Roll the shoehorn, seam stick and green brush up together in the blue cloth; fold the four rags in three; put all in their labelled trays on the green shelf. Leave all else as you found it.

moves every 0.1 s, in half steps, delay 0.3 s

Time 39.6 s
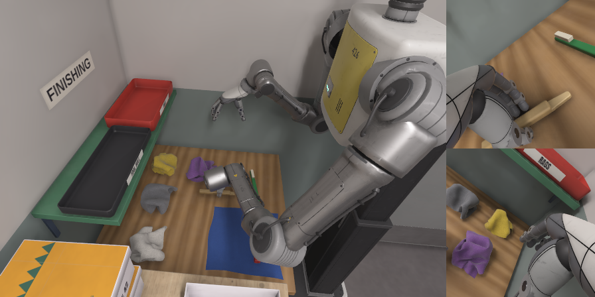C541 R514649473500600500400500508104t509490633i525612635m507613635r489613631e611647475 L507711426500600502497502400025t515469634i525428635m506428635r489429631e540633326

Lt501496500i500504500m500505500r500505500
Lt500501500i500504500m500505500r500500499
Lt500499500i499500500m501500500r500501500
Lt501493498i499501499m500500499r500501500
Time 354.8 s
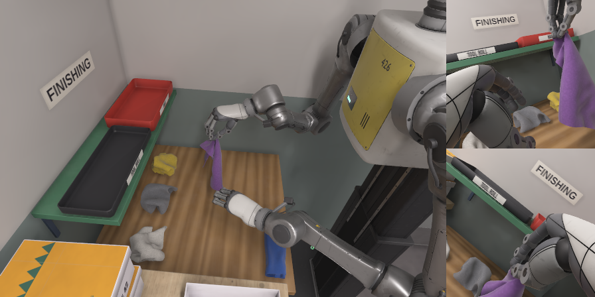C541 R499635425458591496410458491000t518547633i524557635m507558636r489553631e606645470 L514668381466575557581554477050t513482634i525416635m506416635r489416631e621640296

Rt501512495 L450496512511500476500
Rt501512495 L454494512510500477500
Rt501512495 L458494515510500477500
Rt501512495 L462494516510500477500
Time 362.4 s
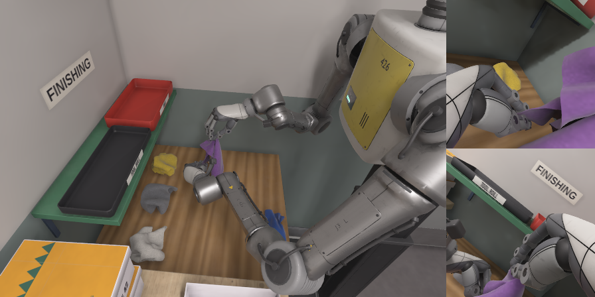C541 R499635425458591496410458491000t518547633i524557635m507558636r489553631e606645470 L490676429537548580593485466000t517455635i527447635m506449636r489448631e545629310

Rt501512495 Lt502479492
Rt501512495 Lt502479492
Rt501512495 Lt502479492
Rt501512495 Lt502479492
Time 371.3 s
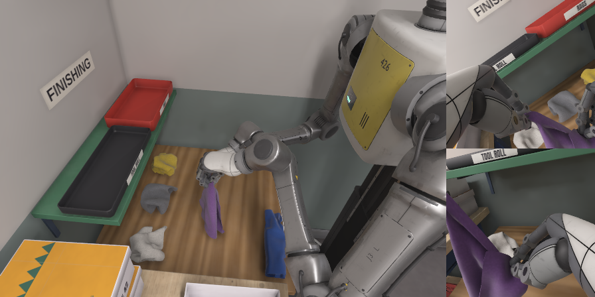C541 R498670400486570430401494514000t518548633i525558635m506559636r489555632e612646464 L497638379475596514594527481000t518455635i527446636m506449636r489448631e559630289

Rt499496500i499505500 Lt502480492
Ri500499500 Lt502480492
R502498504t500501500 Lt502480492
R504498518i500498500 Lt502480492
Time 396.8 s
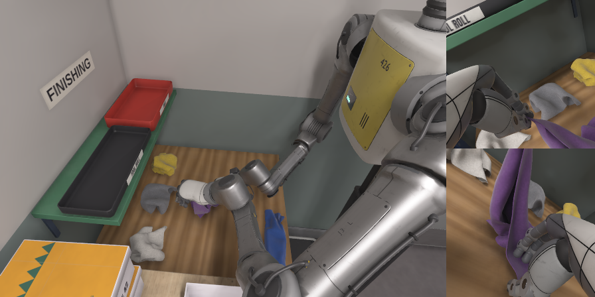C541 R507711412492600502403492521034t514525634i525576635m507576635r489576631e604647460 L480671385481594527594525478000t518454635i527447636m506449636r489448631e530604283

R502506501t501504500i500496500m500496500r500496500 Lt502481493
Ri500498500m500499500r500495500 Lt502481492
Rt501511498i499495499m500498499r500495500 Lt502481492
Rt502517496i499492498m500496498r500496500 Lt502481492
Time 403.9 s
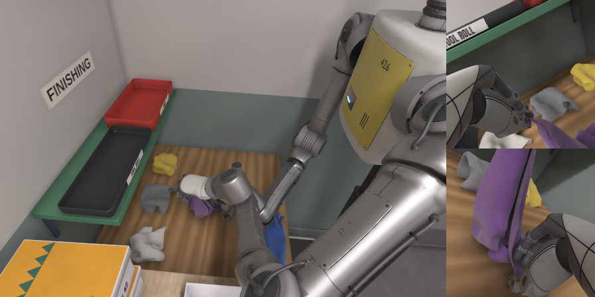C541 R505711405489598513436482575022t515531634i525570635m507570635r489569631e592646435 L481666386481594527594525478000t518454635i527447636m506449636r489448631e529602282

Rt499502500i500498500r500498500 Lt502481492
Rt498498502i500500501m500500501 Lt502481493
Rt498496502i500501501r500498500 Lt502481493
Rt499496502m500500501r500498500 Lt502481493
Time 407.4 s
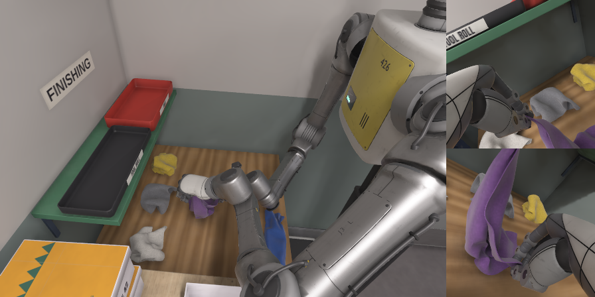C541 R505700408486598511420483558000t518545632i524561635m507561634r489556631e595647450 L481666386481594527594525478000t518454635i527447636m506449635r489448631e529602282

R502500501t500510496 Lt502481492
Rt500510496 Lt502481493
Rt500510496 Lt502481493
R502494501t500510496 Lt502481493
R500482503500494500500t500510496 Lt502481492
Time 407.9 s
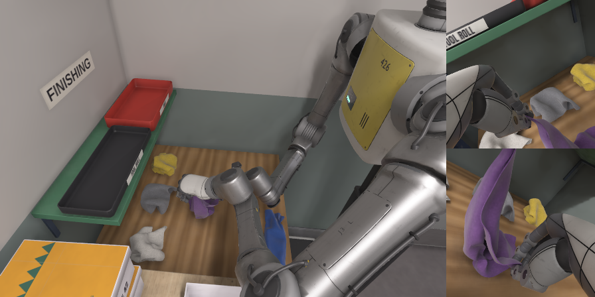C541 R505699408485598510419482556000t518545632i524561635m507561634r489556631e595647451 L481666386481594527594525478000t518454635i527447636m506449635r489448631e529602282

R498460506500486500500t500510496e505500517 Lt502481492
R493434512500476500500t500510496e515502522 Lt502481493
R492410519500468500500t500510496e525502527 Lt502481493
R493394528500460500500t500510496e528500529 Lt502481493
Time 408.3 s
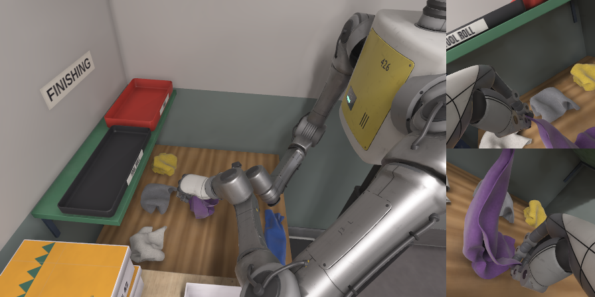C541 R505696408485598510417482553000t518545632i524561635m507561634r489556631e595647452 L481666386481594527594525478000t518454635i527447636m506449635r489448631e529602282

R497384533500458500500t500510496e527498527 Lt502481492
R500382538500458500500t500510496e520498523 Lt502481492
R503390538500462500500t500510496e512498517 Lt502481492
R506406535500468500500t500510496e503498512 Lt502481493
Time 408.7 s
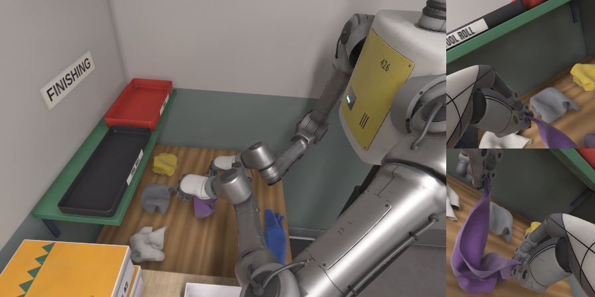C541 R503677412484599506407483531000t518545632i524561635m507561634r489556631e600647458 L481666386481594527594525478000t518454635i527446636m506449635r489448631e529602282

R506430528502476501500t500510496e498500509 Lt502481493
R505458517502486501500t500510496e498500503 Lt502481493
Rt500510496 Lt502481493
Rt500510496 Lt502481492
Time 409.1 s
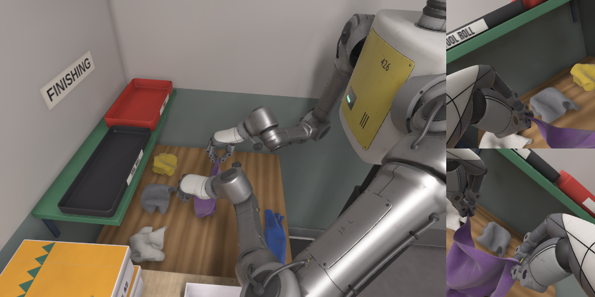C541 R504656419483599501402483507000t518545632i524561635m507561634r489556631e604646462 L481666386481594527594525478000t518454635i527447636m506449635r489448631e529602282

R503498500t500510496 Lt502481492
Rt500510496 Lt502481492
Rt500510496 Lt502481493
Rt500510496 Lt502481493
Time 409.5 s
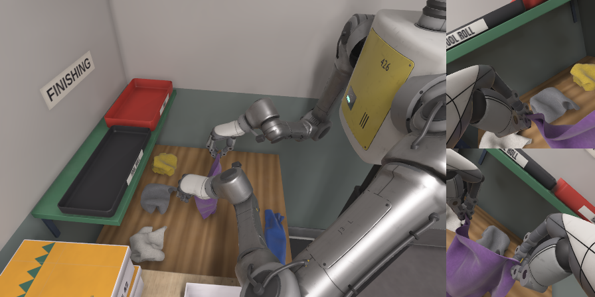C541 R504653421483599501402483502000t518545632i524561635m507561634r489556631e604646462 L481666386481594527594525478000t518454635i527446636m506449635r489448631e529602282

Rt500510496 Lt502481493
Rt500510496 Lt502481493
Rt500510496 Lt502481492
Rt500510496 Lt502481492
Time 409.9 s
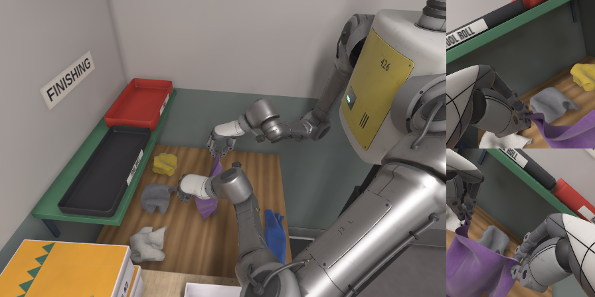C541 R504653421483599501402483503000t518545632i524561635m507561634r489556631e603646462 L481666386481594527594525478000t518454635i527447636m506449635r489448631e529602282

Rt500510496 Lt502481492
Rt500510496 Lt502481493
Rt500510496 Lt502481493
Rt500510496 Lt502481493
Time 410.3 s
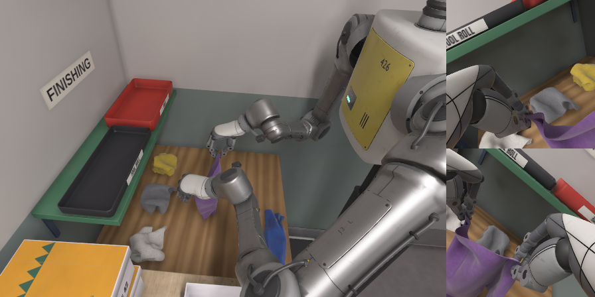C541 R504653421483599501402483503000t518545632i524561635m507561634r489556631e603646462 L481666386481594527594525478000t518454635i527447636m506449635r489448631e529602282

Rt500510496 Lt502481492
Rt500510496 Lt502481492
Rt500510496 Lt502481493
Rt500510496 Lt502481493
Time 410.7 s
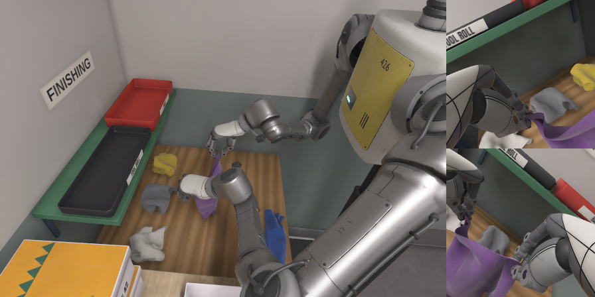C541 R504653421483599501402483503000t518545632i524561635m507561634r489556631e603646462 L481666386481594527594525478000t518454635i527446636m506449635r489448631e529602282

Rt500510496 Lt502481493
Rt500510496 Lt502481492
Rt500510496 Lt502481492
Rt500510496 Lt502481492
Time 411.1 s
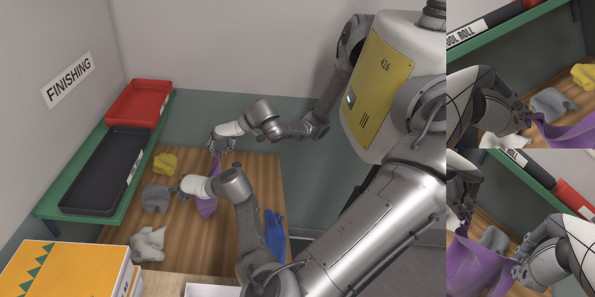C541 R504653421483599501402483503000t518545632i524561635m507561634r489556631e603646462 L481666386481594527594525478000t518454635i527446636m506449635r489448631e529602282

Rt500510496 Lt502481493
Rt500510496 Lt502481493
Rt500510496 Lt502481493
Rt500510496 Lt502481492
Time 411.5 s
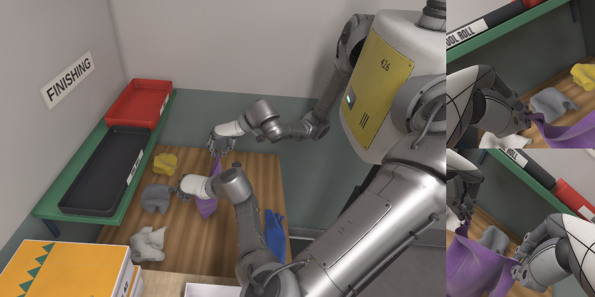C541 R504653421483599501402483503000t518545632i524561635m507561634r489556631e603646462 L481666386481594527594525478000t518454635i527447635m506449635r489448631e529602282

Rt500510496 Lt502481492
Rt500510496 Lt502481493
Rt500510496 Lt502481493
Rt500510496 Lt502481493
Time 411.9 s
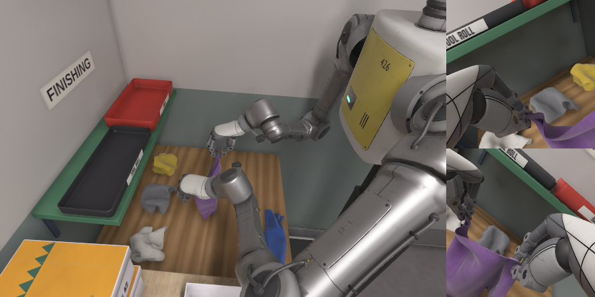C541 R504653421483599501402483503000t518545632i524561635m507561634r489556631e603646462 L481666386481594527594525478000t518454635i527447636m506449635r489448631e529602282

Rt500510496 Lt502481492
Rt500510496 Lt502481492
Rt500510496 Lt502481492
Rt500510496 Lt502481493
Rt500510496 Lt502481493
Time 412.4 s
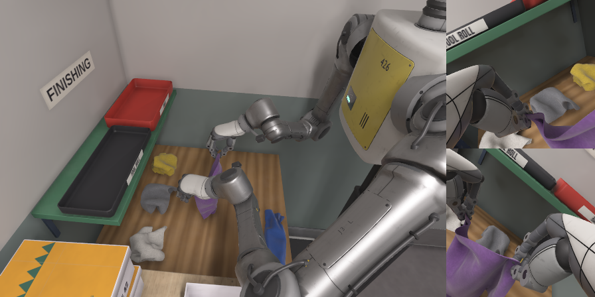C541 R504653421483599501402483503000t518545632i524561635m507561634r489556631e603646462 L481666386481594527594525478000t518454635i527446636m506449635r489448631e529602282

Rt500510496 L508494506499500502500t502481493
Rt500510496 L518486519497502500500t502481492e506518512
Rt500510496 L531474535493504499500t502481492e518540522
Rt500510496 L541460542490502500500t502481493e535564533
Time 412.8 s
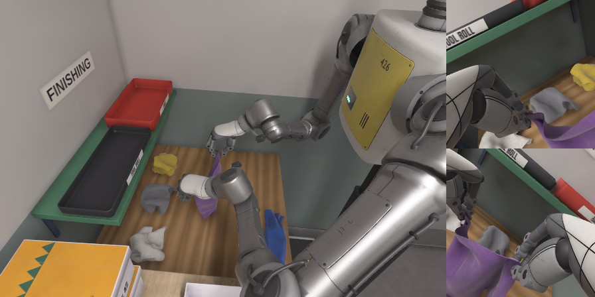C541 R504653421483599501402483503000t518545632i524561635m507561634r489556631e603646462 L481666386481594527594525478000t518454635i527447636m506449635r489448631e529602282

Rt500510496 L544446538487500500500t502481493e555584543
Rt500510496 L545438518486496499500t502481493e577602551
Rt500510496 L540438488486490499500t502481492e599606555
Rt500510496 L533444458484486500500t502481492e615600555
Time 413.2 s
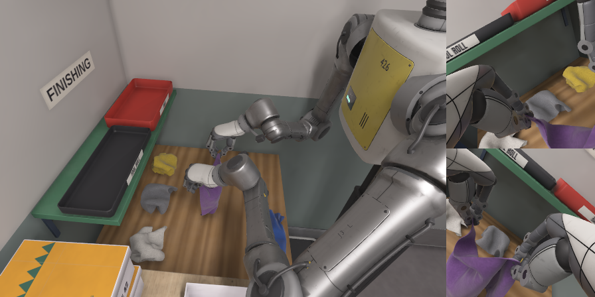C541 R504653421483599501402483503000t518545632i524561635m507561634r489556631e603646462 L487660392482596522594523475000t518454635i527447636m506449635r489448631e533610286

Rt500510496 L529458434484484500500t502481493e620586551
Rt500510496 L528474423486484499500t502481493e615568542
Rt500510496 L527488424488486499500t502481493e599548532
Rt500510496 L523494439490488500500t502481492e577532522
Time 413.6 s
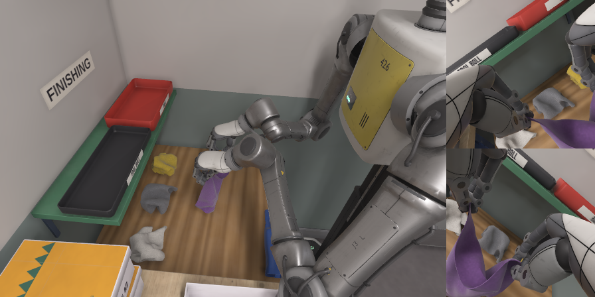C541 R504652421483599501402483503000t518545632i524561635m507561634r489556631e603646462 L495647388482598512596520479000t518454635i527447636m506449635r489448631e552630297

Rt500510496 L517498460493492499500t502481492e550518514
Rt500510496 L508500481t502481493e522508507
Rt500510496 Lt502481493
Rt500510496 Lt502481493
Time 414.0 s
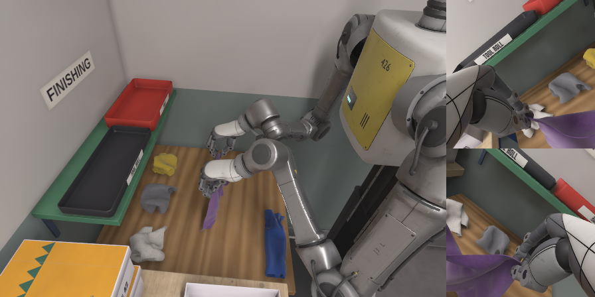C541 R504653421483599501402483503000t518545632i524561635m507561634r489556631e603646462 L499645375483598504597518486000t518454635i527446636m506449635r489448631e573641303

Rt500510496 Lt502481492
Rt500510496 L503498500t502481492
Rt500510496 Lt502481493
Rt500510496 Lt502481493
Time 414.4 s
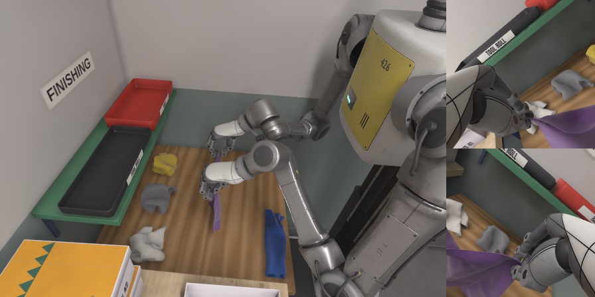C541 R504653421483599501402483503000t518545632i524561635m507561634r489556631e603646462 L500645372483599503598517487000t518454635i527446636m506449635r489448631e576642304

Rt500510496 L504498498t502481493
Rt500510496 Lt502481492
Rt500510496 Lt502481492
Rt500510496 Lt502481493
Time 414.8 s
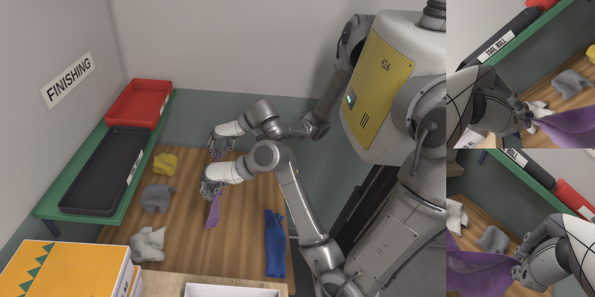C541 R504653421483599501402483503000t518545632i524561635m507561634r489556631e603646462 L500645372483599502598517487000t518454635i527446636m506449635r489448631e576642304

Rt500510496 Lt502481493
Rt500510496 Lt502481493
Rt500510496 Lt502481492
Rt500510496 Lt502481492
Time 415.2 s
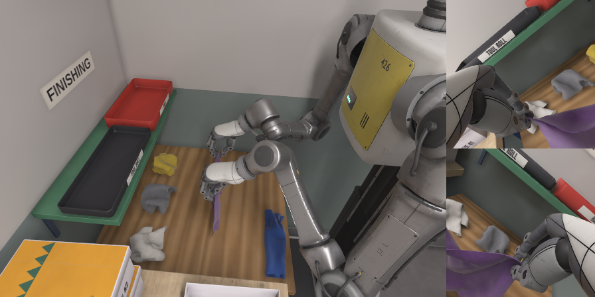C541 R504653421483599501402483503000t518545632i524561635m507561634r489556631e603646462 L500645372483599502598517487000t518454635i527446636m506449635r489448631e576642304

Rt500510496 Lt502481493
Rt500510496 Lt502481493
Rt500510496 Lt502481493
Rt500510496 Lt502481492
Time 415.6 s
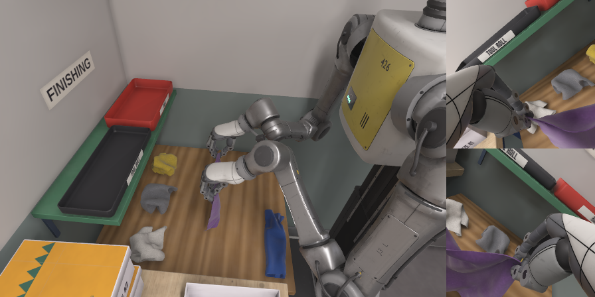C541 R504653421483599501402483503000t518545632i524561635m507561634r489556631e603646462 L500645372483599502598517487000t518454635i527447636m506449635r489448631e576642304

R502488501499502502500t500510496 L502494494500498500500t502481492
R502476501t500510496e481498508 L501490488500496500500t502481493
R502468501500504500500t500510496e471496510 L501488486500496500500t502481493
R502468501501506498500t500510496e466494514 L500490490500496500500t502481493
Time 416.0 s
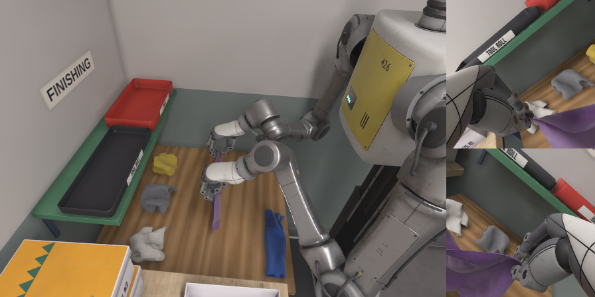C541 R504652421483599501402483503000t518545632i524561635m507561634r489556631e603646462 L500645372483599502598517487000t518454635i527446636m506449635r489448631e576642304

R502466501500506500500t500510496e468494508 L501492493500494500500t502481492
R503468502500504500500t500510496 L502494494499494502500t502481492
R503478502t500510496 Lt502481492
R503488500t500510496 Lt502481493
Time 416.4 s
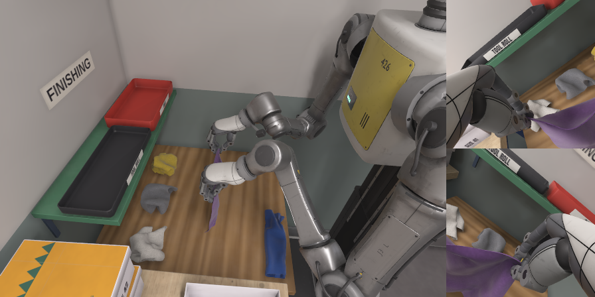C541 R504647421483598501402483506000t518545632i524561635m507561634r489556631e599646464 L500643370483599502598517490000t518454635i527446636m506449635r489448631e576642303

Rt500510496 Lt502481493
Rt500510496 Lt502481493
Rt500510496 Lt502481493
Rt500510496 Lt502481492
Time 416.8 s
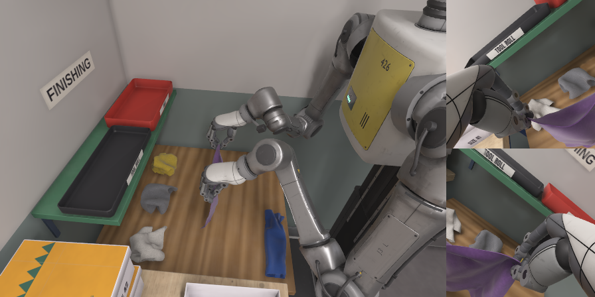C541 R504643421483598501402483507000t518545632i524561635m507561634r489556631e595645463 L500643369482598501598518492000t518454635i527447636m506449635r489448631e576642304

Rt500510496 Lt502481492
Rt500510496 Lt502481492
Rt500510496 Lt502481493
Rt500510496 Lt502481493
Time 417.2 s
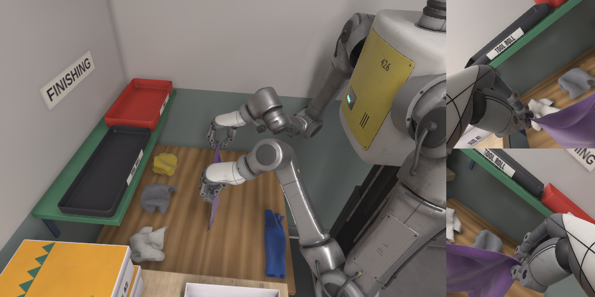C541 R504643421483598501402483507000t518545632i524561635m507561634r489556631e595645463 L500643369483598501598518492000t518454635i527446636m506449635r489448631e576642304

Rt500510496 Lt502481493
Rt500510496 Lt502481493
Rt500510496 Lt502481492
Rt500510496 Lt502481492
